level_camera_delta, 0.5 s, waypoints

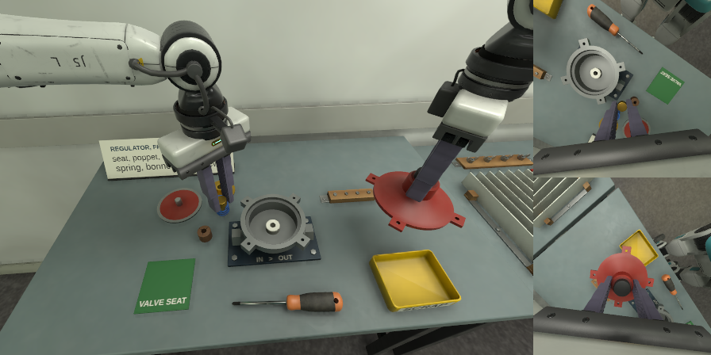R 263 292 271, 0 100 0, -65 0 -76, 47. L -88 355 284, 0 100 0, -71 0 -71, 21. Base. Head 0 46. Camera 489, 0 72 70, 100 0 0

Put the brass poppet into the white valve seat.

R500499500500500500490 L595507488500500499480 B500500500 E499500
